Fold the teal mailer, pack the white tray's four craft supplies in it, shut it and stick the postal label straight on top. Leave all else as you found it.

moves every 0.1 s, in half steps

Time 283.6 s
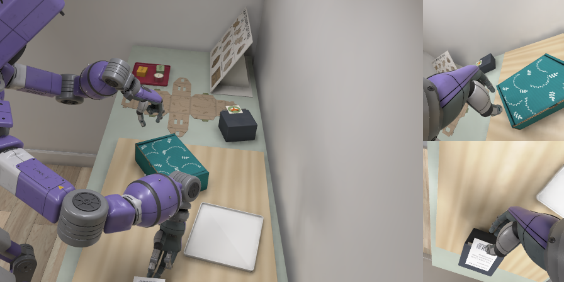C536 R490737435473531409509595530030t515524624i524569625m506569625r490540566e453681423 L474716570503600502415504447022t515479625i515427626m506457574r490460566e403709597

R498500466500502500500
R495500455t500504500i500494500m500495500
R497500461500502500500t500503500i500494500m500495500
R498500479t500503500i500494500m500495500
Rt500503500i500494500m500495500
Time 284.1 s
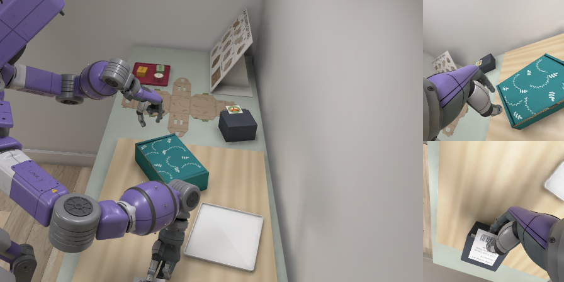C536 R489737427472531409509595529015t515530624i524559626m506560625r490540566e450681418 L474716570503600502415504448022t515479625i515427626m506457574r490460566e403709597

Rt500504500i500494500m500495500
Ri500494500m500495500
Rt500504501i500494500m500495500
Rt499504501m500495500
Rt499505500i500497499m500495500
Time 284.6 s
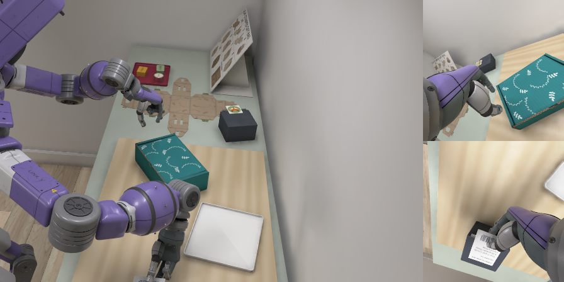C536 R489737427472531409509595529002t515535625i524551626m506553626r490540566e450680418 L474716570503600502415504447022t515479625i515427626m506457574r490460566e403709597

Rt500507499
Rt500507499m500500499
Rt501505498i499497499m500497498
Rt501508497i498493498m500495497r500501498
R501496498t501511496i497491497m499493497r500500497
